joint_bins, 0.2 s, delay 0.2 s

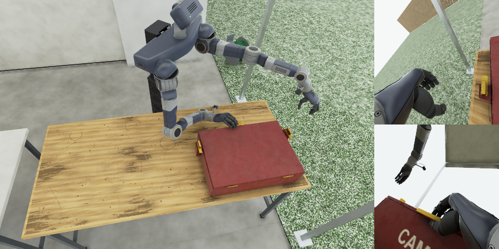R joints 39 24 -121 79 -91 -88 115, 467 -25 135, 96 -4 -29, 29 -2 96, 8, tips 16 34 124, 22 56 125, 4 57 125, -12 56 121, -27 54 109. L joints 3 91 -80 4 83 -54 -3, 796 200 264, 1 0 -100, -100 6 -1, 52, tips 15 -14 124, 21 -80 125, 4 -81 126, -12 -80 122, -28 -83 109. Torso joints 613. Base. Camera 624 -935 1262, -29 53 -80, 85 52 3

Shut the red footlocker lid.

128 129 128 129 129 129 128 0 128 128 128 128 128 128 128 127 127 128 128 128 128 128 128 127 128 128 126 128 128 127 138 128 128 128 128 128 128 128 128 128 128 128 128 128 128 128 128 128 128 128
